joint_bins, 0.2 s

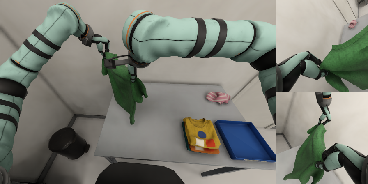R joints 104 36 -66 113 107 -108 121, 396 52 424, 0 4 -100, 97 24 1, 0, tips 14 33 105, 19 43 105, 3 40 105. L joints 68 56 -31 94 102 -96 38, 560 203 424, 11 0 -99, -82 56 -9, 0, tips 13 -33 105, 22 -40 105, 2 -38 106. Torso joints 341. Base. Camera 96 8 672, 68 6 -73, 8 -100 0

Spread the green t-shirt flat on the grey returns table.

135 114 127 116 133 131 136 1 128 128 128 128 128 128 128 128 128 133 122 131 105 143 123 93 0 128 128 128 128 128 128 128 128 128 127 128 128 128
